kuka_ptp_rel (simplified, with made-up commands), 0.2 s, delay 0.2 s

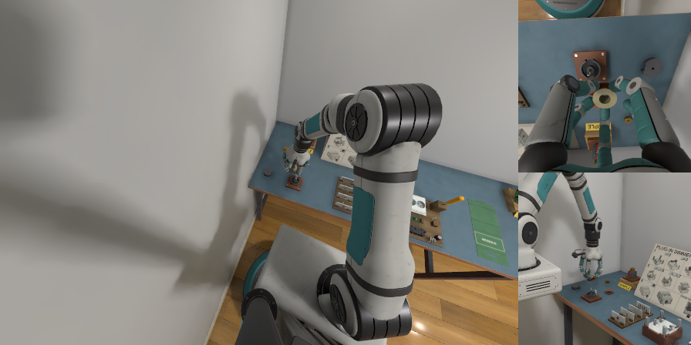R joints -31 39 107 3 34 -10, 499 269 963, -1 2 -100, 78 62 0, 45, tips 0 -27 147, 24 -8 148, 24 33 147, -14 19 147, -23 -8 147. Torso joints 810. Base. Camera 2 217 1738, 44 21 -87, 43 -90 0

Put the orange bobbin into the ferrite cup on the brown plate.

PTP_REL {A1 0.73, A2 -0.10, A3 1.43, A4 0.16, A5 -0.90, A6 2.97}
GRIP(30.4)
